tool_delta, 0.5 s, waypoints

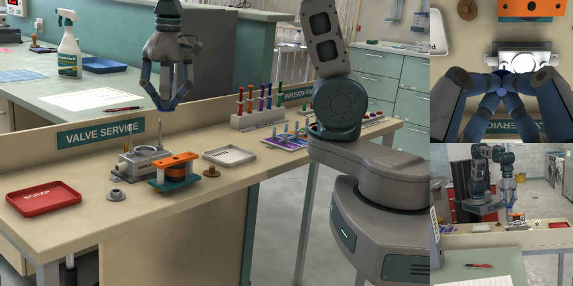R -95 268 1052, 1 100 0, -100 1 0, 9, tips 0 -14 157, 14 0 156, 0 14 157, -14 0 157. Base. Camera 439, 2 33 94, 100 -6 0

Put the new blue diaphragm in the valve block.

R524543566500500500491t500507496i491500495m500490494r511500494 B500500500
